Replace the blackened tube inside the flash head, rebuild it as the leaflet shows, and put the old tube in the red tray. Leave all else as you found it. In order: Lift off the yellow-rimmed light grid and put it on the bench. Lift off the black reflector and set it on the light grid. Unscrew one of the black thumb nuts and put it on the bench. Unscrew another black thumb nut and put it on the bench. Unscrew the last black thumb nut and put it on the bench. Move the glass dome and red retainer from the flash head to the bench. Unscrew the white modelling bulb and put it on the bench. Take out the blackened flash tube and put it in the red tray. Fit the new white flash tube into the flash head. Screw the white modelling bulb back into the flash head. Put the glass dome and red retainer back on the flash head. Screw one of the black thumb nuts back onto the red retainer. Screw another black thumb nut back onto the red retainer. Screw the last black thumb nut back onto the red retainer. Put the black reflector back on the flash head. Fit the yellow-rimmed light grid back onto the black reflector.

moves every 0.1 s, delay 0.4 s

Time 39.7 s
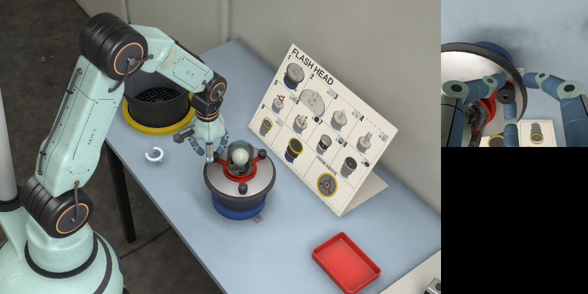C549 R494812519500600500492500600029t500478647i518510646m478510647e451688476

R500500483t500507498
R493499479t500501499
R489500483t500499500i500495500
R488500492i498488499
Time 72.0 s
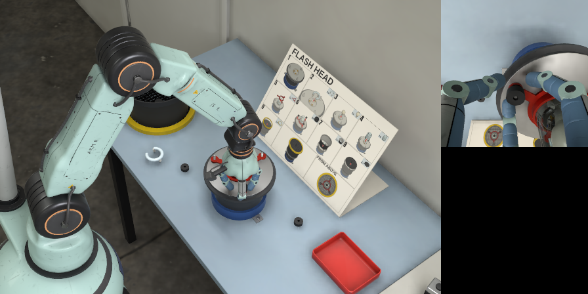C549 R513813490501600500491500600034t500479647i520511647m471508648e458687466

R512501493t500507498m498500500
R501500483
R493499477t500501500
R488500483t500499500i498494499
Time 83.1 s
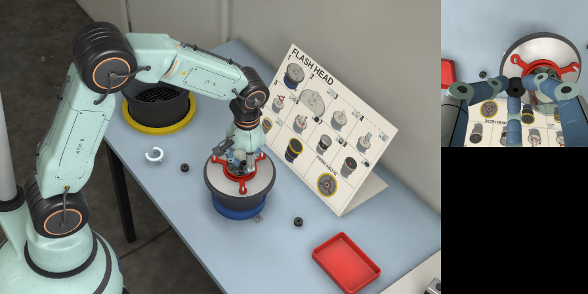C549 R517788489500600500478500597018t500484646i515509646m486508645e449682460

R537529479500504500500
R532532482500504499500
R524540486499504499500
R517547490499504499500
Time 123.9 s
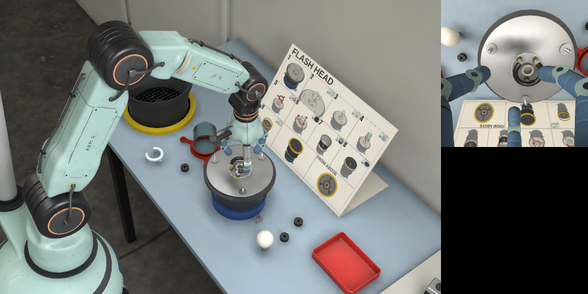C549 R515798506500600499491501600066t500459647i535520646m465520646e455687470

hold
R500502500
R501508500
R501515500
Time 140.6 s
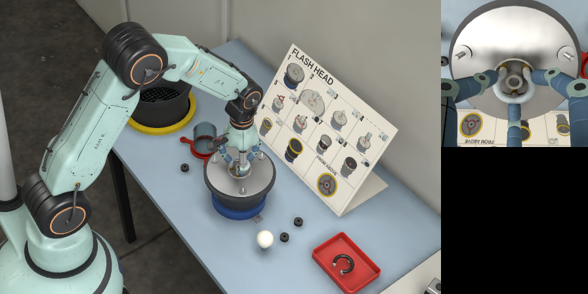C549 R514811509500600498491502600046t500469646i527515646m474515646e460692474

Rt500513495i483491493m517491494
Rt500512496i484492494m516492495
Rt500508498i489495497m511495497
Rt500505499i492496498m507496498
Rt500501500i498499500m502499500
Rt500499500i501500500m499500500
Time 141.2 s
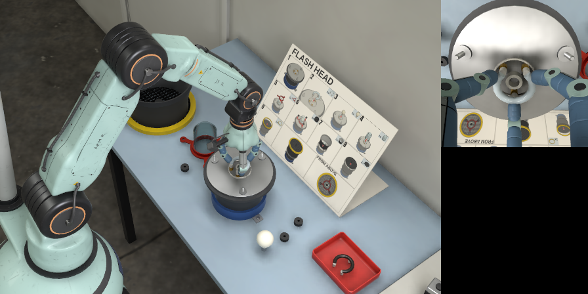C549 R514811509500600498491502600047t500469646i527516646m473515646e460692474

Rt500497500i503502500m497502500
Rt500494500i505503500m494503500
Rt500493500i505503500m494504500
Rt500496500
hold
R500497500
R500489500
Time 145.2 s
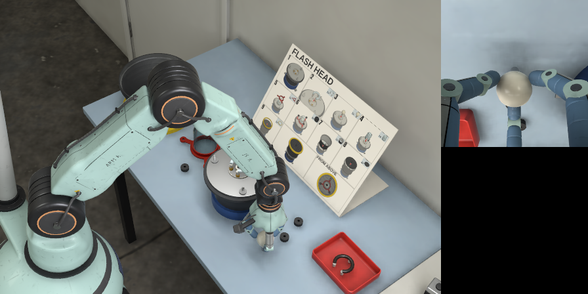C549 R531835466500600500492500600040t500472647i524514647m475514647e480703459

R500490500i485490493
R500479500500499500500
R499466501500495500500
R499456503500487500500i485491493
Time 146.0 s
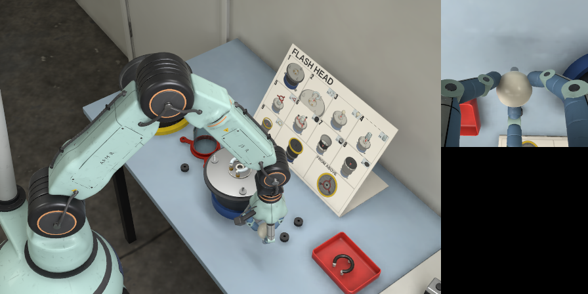C549 R530822466501600500483500598037t500474646i523513647m477513646e472695458

R488464534500459500500
R486471540500459500500i480488490
R484480544500459501500
R483489546500460501500
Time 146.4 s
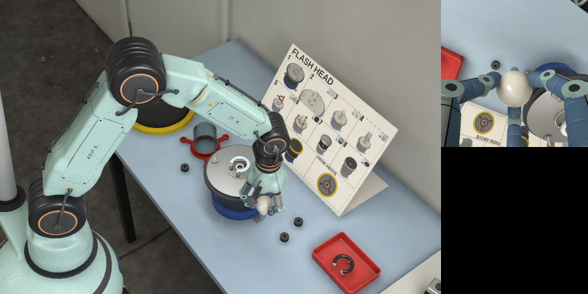C549 R527801474500600500432500573037t500474646i522513646m477513646e460687459

R482495548501460501500
R484500544501464501500
R488506534501471501500
R492511522501480500500
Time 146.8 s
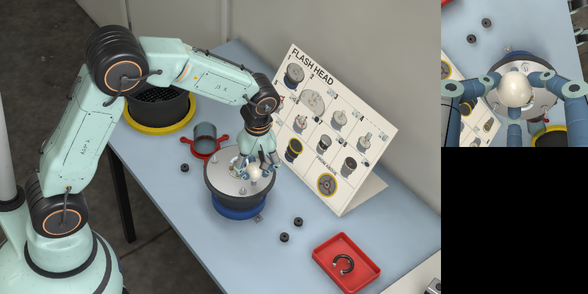C549 R520792493500600499402500520036t500474646i522513646m477513646e453684463

R496513510501491500500
R498513503t500512495i484490492m516490492
R500508500t500510496i486491494m514492494
hold
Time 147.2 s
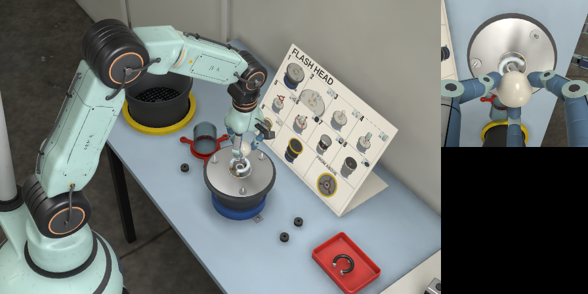C549 R515794508500600500403500476036t500474646i522513646m477513646e453686468

Rt500511496
hold
hold
R499502500
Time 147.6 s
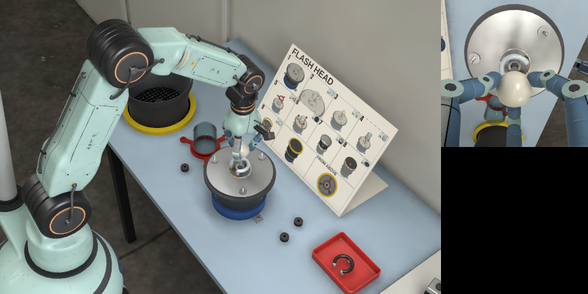C549 R514797509500600500403500474037t500473646i522513646m477513646e454687470

R499504500
R499505500
R500505500
R500505500
R500505500
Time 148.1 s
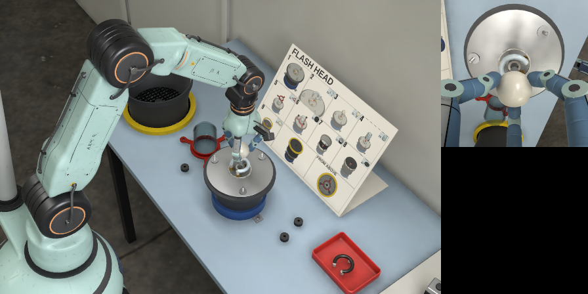C549 R514798509500600500403500475037t500474646i522513646m477513646e454687470

R500505500
R500506500
R500506500
R500506500
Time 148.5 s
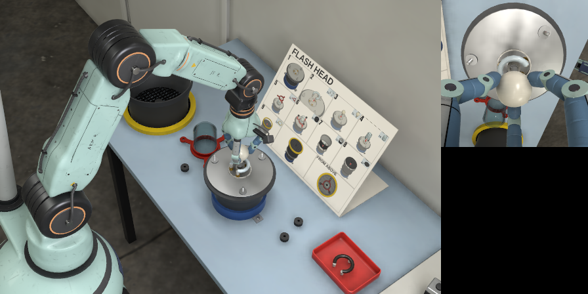C549 R514800509500600500403500475037t500474646i522513646m477513646e455687470

R500499500t500513495i484490492m515490492
R500499500
hold
Rm515491493
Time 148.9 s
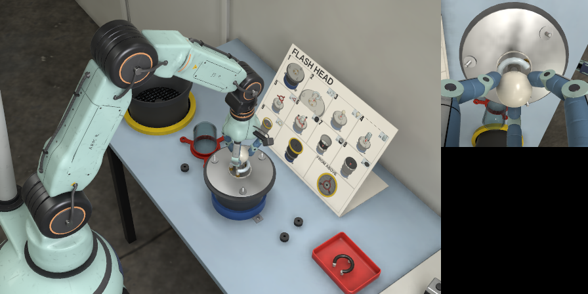C549 R514802509500600500403500475037t500474646i523513646m477513646e456688471

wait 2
R500500500500518500500t500511496i486491494m513492494
R500500500500537500500
R500500500500547500500t500512496i485491493m514491494
R500500500499553500500t500514495i483490492m516490493
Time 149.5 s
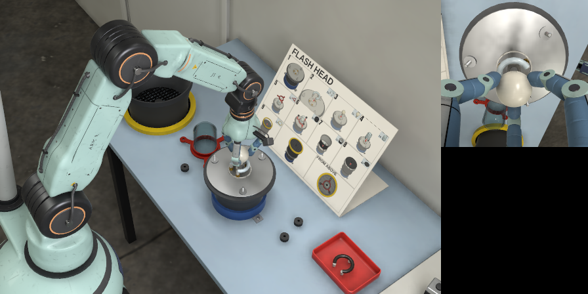C549 R514802509500600500403500475037t500474646i523513646m477513646e456688471

R501500500499556500500t500515494i481488490m518488491
R501500500500555500500t500516493i480488489m519488490
R500500500500555499500
R500500500500554499500
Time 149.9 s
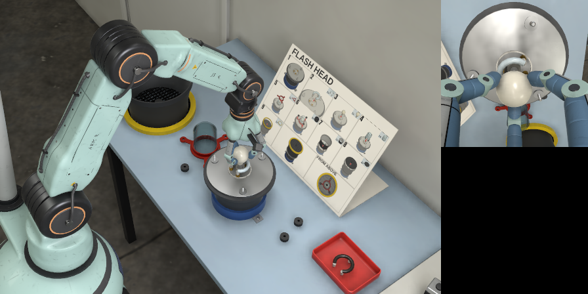C549 R514802509500600500405500530037t500473646i523513647m477513646e456688471

R500500500500556500500
R500500499500556500500
R500500499500556500500
R500500500500555500500
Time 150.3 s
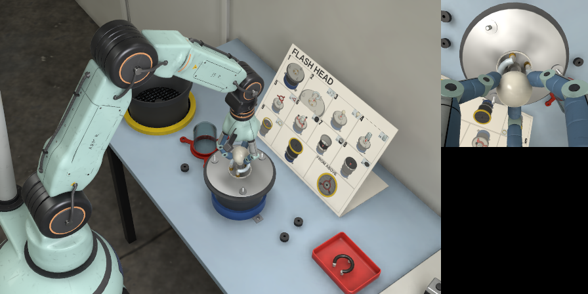C549 R514802509500600500457500590036t500474646i523513646m477513646e456688471

R500500500500554500500
R500500499500555500500
R500500499499555500500
R500500500499555500500
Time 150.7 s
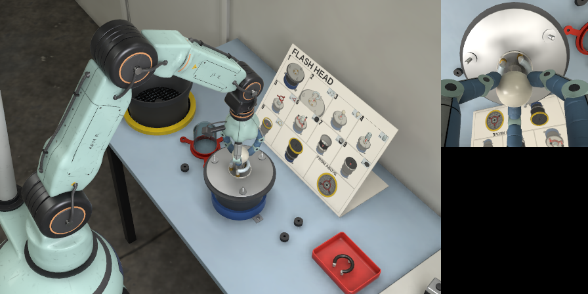C549 R514802509500600500539500592036t500474646i522513646m477513646e456688471

R500500500500556499500
R500500499500555499500
R500500499500555499500
R500500500500556500500i480488490m518487490
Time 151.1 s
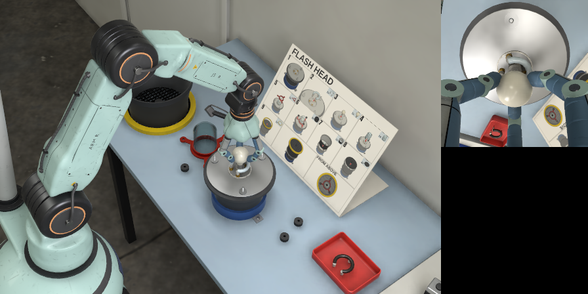C549 R514802509500600500594500534036t500474646i523513646m477513646e456688471

R500500500500556500500
R500500500499555500500
R500500500499555499500
R500500500500554499500
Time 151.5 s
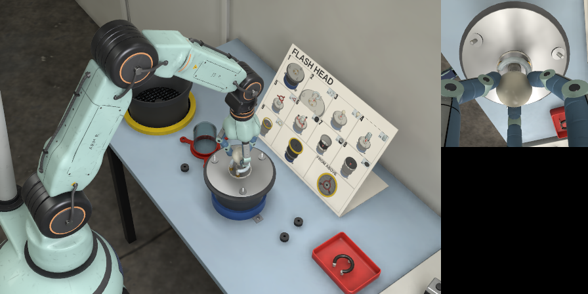C549 R514802509500600500588500453036t500474646i523513646m477513646e456688471

R500500500500556499500
R500500500500555500500
R500500500500549500500
R500500500499543499500
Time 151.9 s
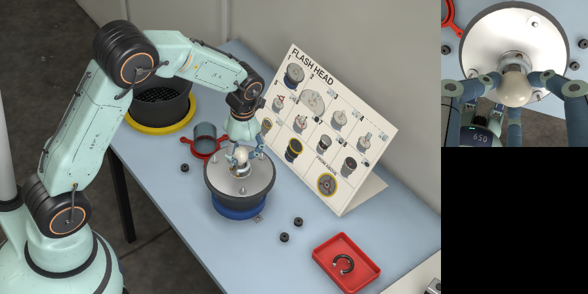C549 R514802509500600500525500403036t500474646i522513646m477513646e456688471

R500500500499526500500
hold
R500500500500501500500t500513495i483490492m515489492
Rt500511496i487491494m512491494
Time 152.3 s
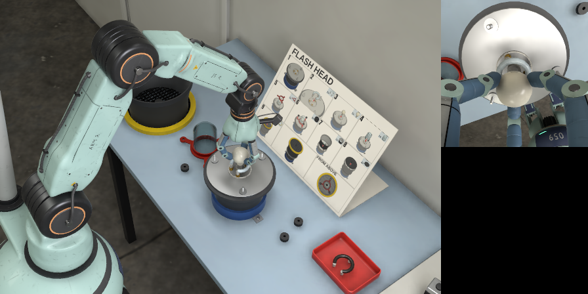C549 R514803508500600500449500414036t500474646i522513646m477513646e456688471

Rt500508497i490493496m509493496
R500500500500499500500t500503499i496498499m503497499
R500500500500495500500t500499500i501500500m499500500
R500500500500477500500t500497500i503501500m498502500
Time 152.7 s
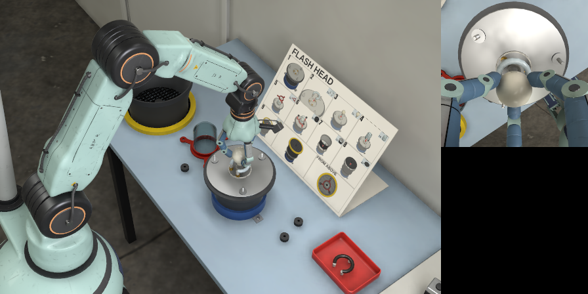C549 R514803509500600500437500422037t500474646i522513646m477513646e456688471

R500500500500458500500t500496500i504502500m497503500
R500500500500449500500
R500500500500447501500i503502500
R500500500500446501500t500498500m498501500
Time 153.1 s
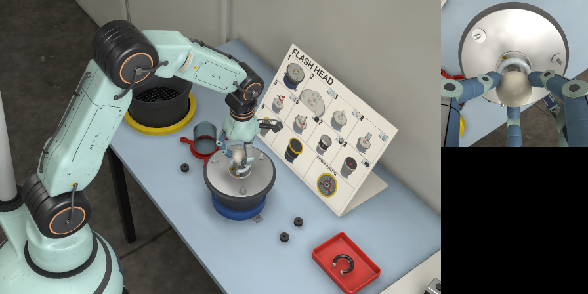C549 R514802508500600500443500418040t500472646i523514647m475513646e456688471

R500500500500447500500i502501500
R500500500500447500500m499501500
R500500500500447501500
R500500500500446501500
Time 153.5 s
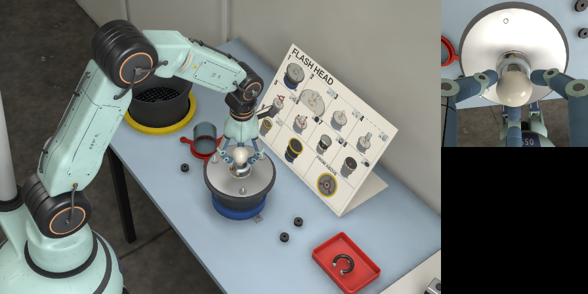C549 R514802508500600500515500401047t500469646i527516647m473516646e456688471

R500500500501446501500
R500500500501446500500
R500500500500447500500
R500500500500447500500
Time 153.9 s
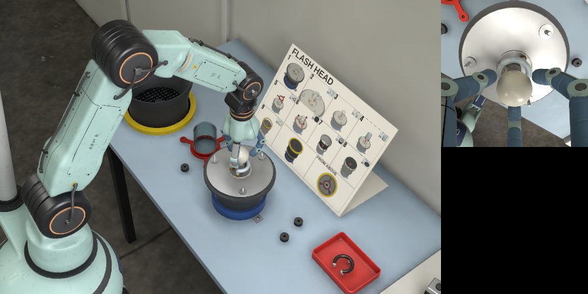C549 R514802509500600500581500442050t500467646i528516647m472516646e456688471

R500501500500446501500
R500500500500446501500
R500500500500447500500
R500500500500446500500
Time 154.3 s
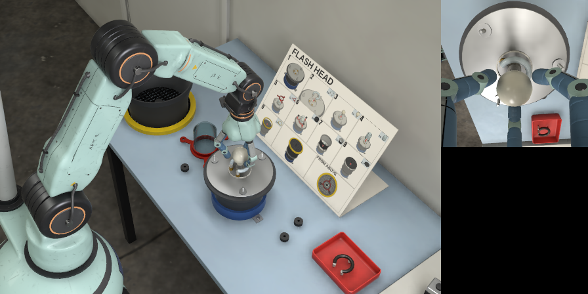C549 R514802509500600500598500519050t500467646i528516647m472517646e456688471

R500500500500447500500
R500500500500446500500
R500500500500446500500
R500500500500446501500
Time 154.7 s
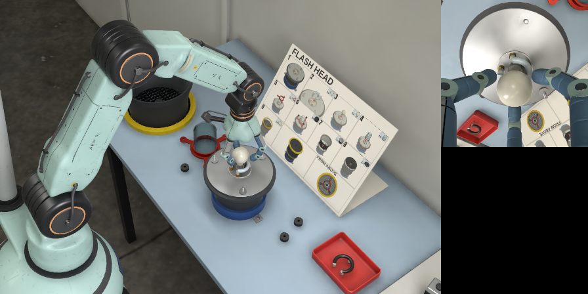C549 R514802509500600500554500584050t500467646i528516647m472517646e456688471

R500500500500447501500
R500500500500447500500
R500500500500447500500
R500500500500446500500
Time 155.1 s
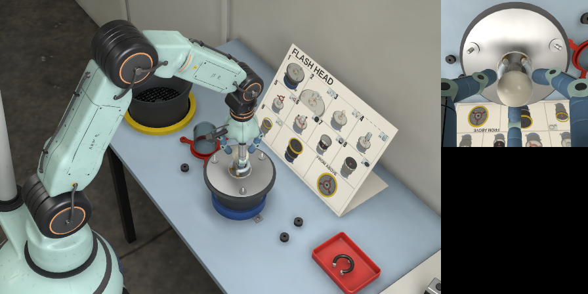C549 R514802509500600500476500597050t500467646i528516647m472517646e456688471

R500500500500447500500t500504500i495497500m504498500
R500500500500447500500
R500500500500451500500t500504500m504498500
R500500500500468500500t500504500i495497500m504497500
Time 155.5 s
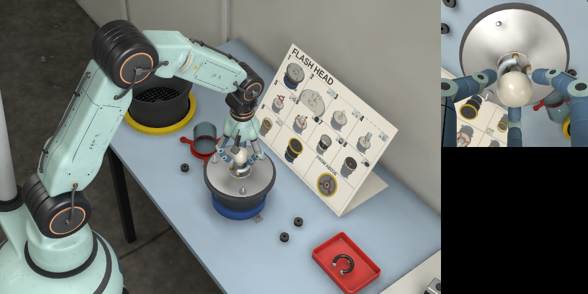C549 R514803508500600500413500550050t500467646i528516647m472517646e456688471

R500500500500491500500t500504500i495497500m504497500
R500500500500517500500t500499500i499499499m501500500
R500500500500536500500t500505498i492495496m508496497
R500501500500548500500t500512495i484491492m515491493
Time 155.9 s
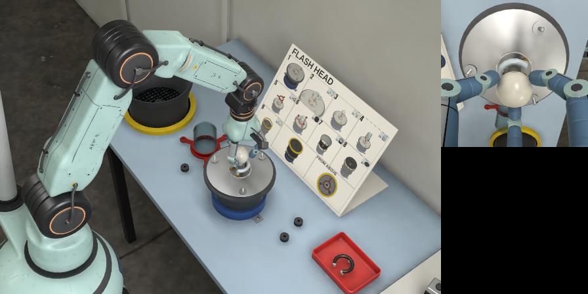C549 R514803508500600500402500478041t500471646i524514647m475515646e456688471

R500501500500554499500t500517493i478489489m520487489
R500500500500554499500t500515494
R500500500500555500500
R501500500500555500500
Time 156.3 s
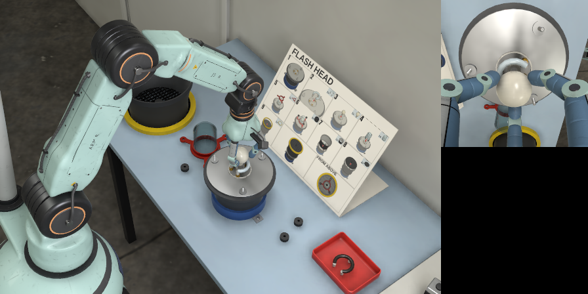C549 R514803508500600500401500511039t500472646i523512646m477514647e456688471

R501500500500556500500i480491490
R501500500500555500500
R501500500500556499500
R501500500500555499500
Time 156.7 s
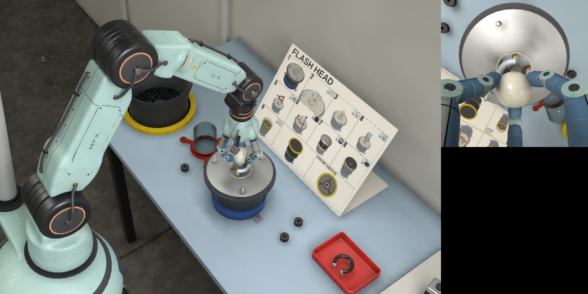C549 R514803509500600500440500580036t500474646i522512646m477514646e456688471

R501500500500555500500
R501500499500555500500
R501500499500555499500
R500500499500555499500
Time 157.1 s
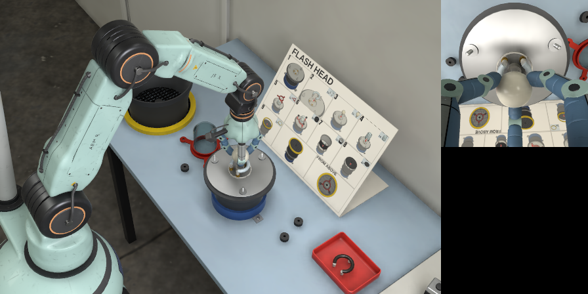C549 R514803509500600500519500598036t500474646i522512646m477514646e456688471

R500500499500556500500
R500500499500554500500i479492490m518487490
R500500499499554500500
R500500499499556500500
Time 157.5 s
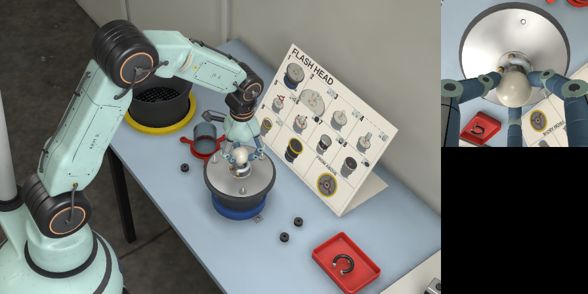C549 R514803509500600500586500552036t500474646i522512646m477514646e456688471

R500500499500555500500
R500500499500555499500
R499500499499555499500
R499500499499556500500
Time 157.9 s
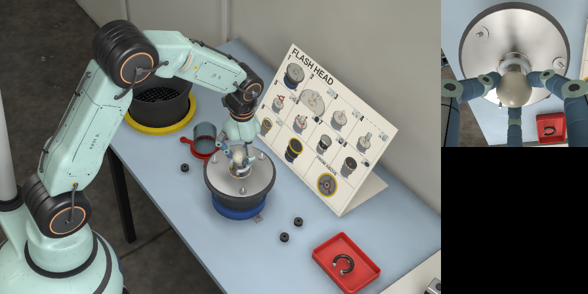C549 R514803509500600500596500472036t500474646i522512646m477513646e456688471

R499500499500555500500
R499500499500554499500
R499500500500554500500
R499500500500551500500
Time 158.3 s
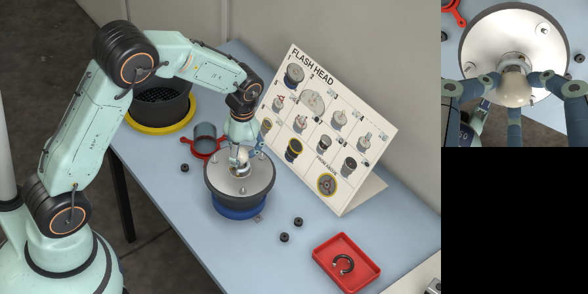C549 R514803509500600500543500410036t500474646i522512646m477513646e456688471

R499500500499542500500
R499500500499526500500
hold
hold
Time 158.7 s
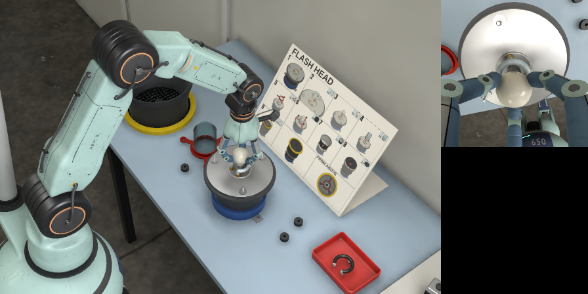C549 R514803508500600501464501407036t500474646i522512646m477513646e456688471

hold
R500500500500499500500t500507497i489496496m510493496
R500500500500494500500t500501500i499500500m501500500
R499500500500477500500t500498500i502501500m498501500
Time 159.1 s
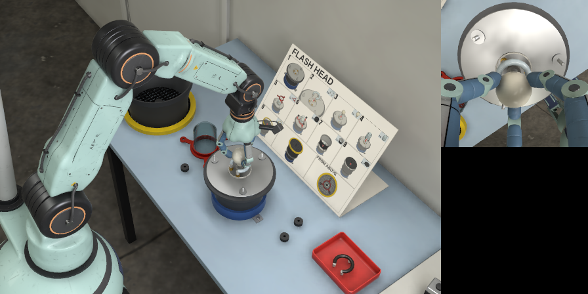C549 R514803508500600500437500423036t500474646i522512646m477513646e456688471

R499500501500459501500t500496500i504502500m497502500
R500500500500450501500t500496500
R500500500500447500500
R500500500500447500500t500499500i503501500m499501500
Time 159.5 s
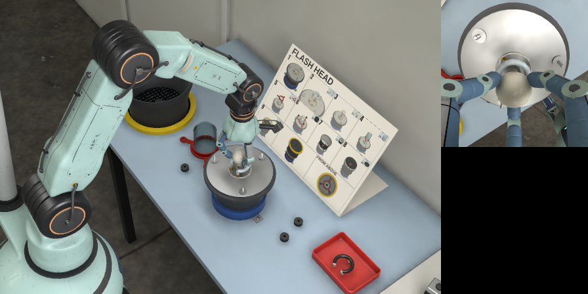C549 R514803508501600500450500414040t500472646i523513646m475514646e456688471

R500500500500446501500t500499500m499501500
R500500500500448501500i503501500m499501500
R500500500500447500500m499501500
R500500500501446500500t500499500i501501500
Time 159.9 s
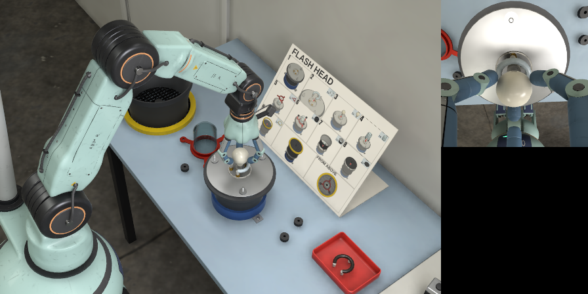C549 R514803509500600500526500403046t500469646i526515646m473515646e456688471

R500500500500446501500
R501500500500447501500
R500500500500447500500
R500500500500446500500
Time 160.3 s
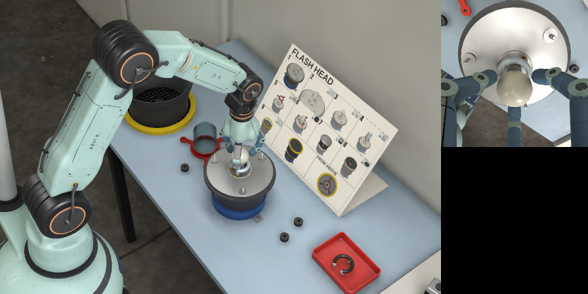C549 R514803509500600500587500451049t500468646i529516646m472516646e456688471

R500500500500446501500
R500500500500447501500
R500500500500447500500
R500500500500447500500
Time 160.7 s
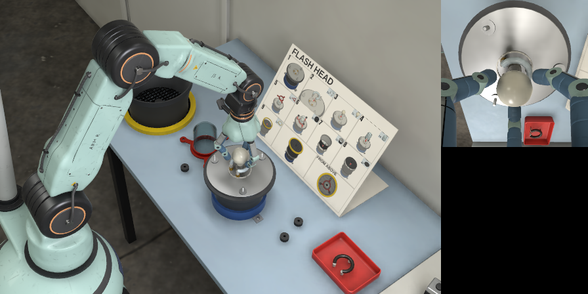C549 R514803509500600500596500529050t500467646i529516646m472516646e456688471

R500500500500447501500
R500500500500446501500
R500500500500446500500
R500500500500448500500
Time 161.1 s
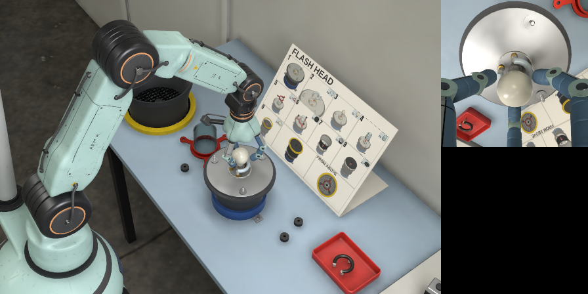C549 R514803509500600500545500589050t500467646i529516646m472516646e456688471

R500500500500446500500
R500500500500447501500
R500500500500447501500
R500500500500447500500
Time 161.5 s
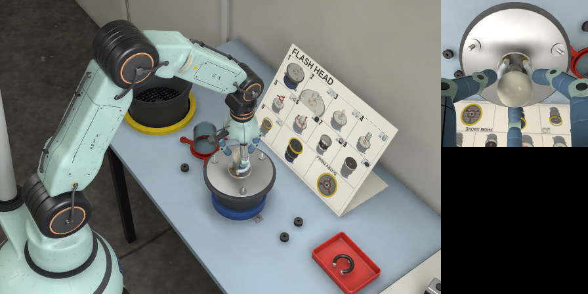C549 R514803508500600500466500594050t500467646i529517646m472516646e456688471

R500500500500447500500t500503500i496498500m504498500
R500500500500446500500
R500500500500450500500
R500500500500468500500t500503500i496498500m504498500
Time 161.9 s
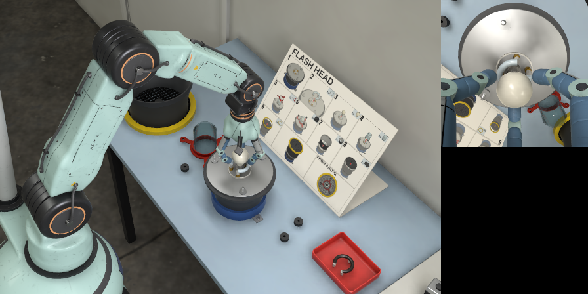C549 R514803508500600500409500541050t500467646i529517646m472516646e456688471

R500500500500492500500t500503500i496498500m504498500
R500500500500517500500t500503501m499500500
R500500500500535500500t500503501i501500500m499500500
R500501500500547500500t500504498i493496497m508495497
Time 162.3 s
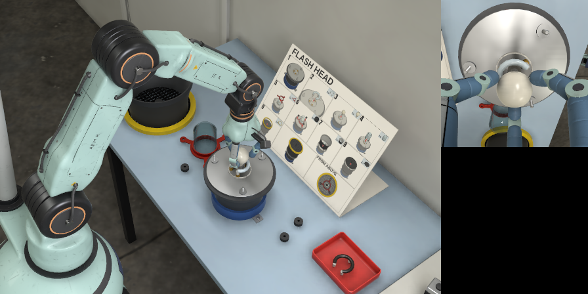C549 R514803509500600500403500476042t500471646i525514646m475514646e456688471

R500501500500554500500t500510495i485492493m516491493
R500500500500555500500t500515493i478488489m522487489
R500500500500555499500i479489490m520489490
R500500500500555499500
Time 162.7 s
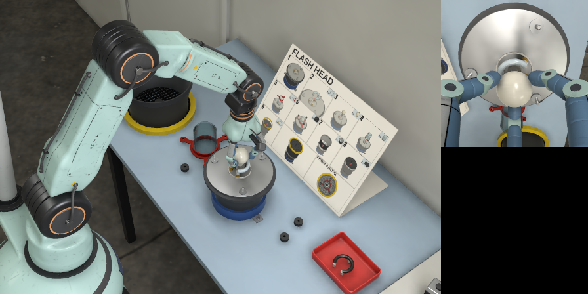C549 R514803509500600500402500520040t500473647i524514646m475514647e456688471

R500500500500556500500m519489491
R500500500500556500500
R500500500500556500500
R500500500500556500500
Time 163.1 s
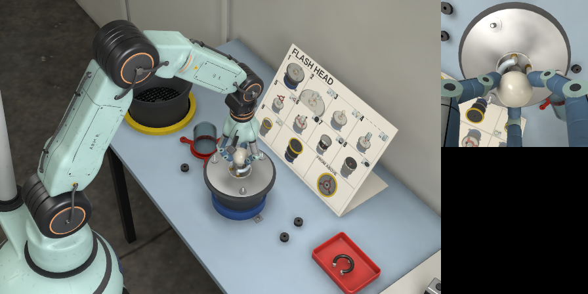C549 R514803509500600500448500585037t500474645i523512646m477513646e456688471

R500500500500556500500
R500500500499556499500
R500500499499554499500
R500500499500555500500
